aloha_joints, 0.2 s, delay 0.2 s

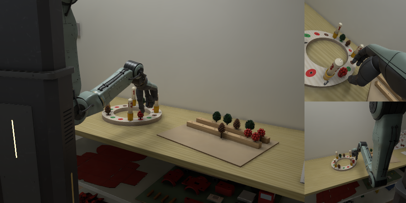R joints 24 -3 117 10 -69 -13, 552 -151 89, 15 -2 -99, 97 -19 15, 49, tips 19 22 149, 31 91 150, 8 91 150, -13 48 79. Torso joints 647. Base. Camera -813 -559 506, 93 26 -26, 27 -96 1
[0.424, -0.050, 2.040, 0.181, -1.208, -0.220, 0.43, 0.019, 0.022, 0.149, 0.031, 0.091, 0.150, 0.008, 0.091, 0.150, -0.013, 0.048, 0.079, 0.647, 0.000, 0.000, 0.000]

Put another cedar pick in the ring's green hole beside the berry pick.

[0.560, 0.069, 1.948, 0.161, -1.233, -0.186, 0.46, 0.019, 0.020, 0.149, 0.031, 0.092, 0.150, 0.008, 0.092, 0.150, -0.013, 0.048, 0.080, 0.647, 0.000, 0.000, 0.000]
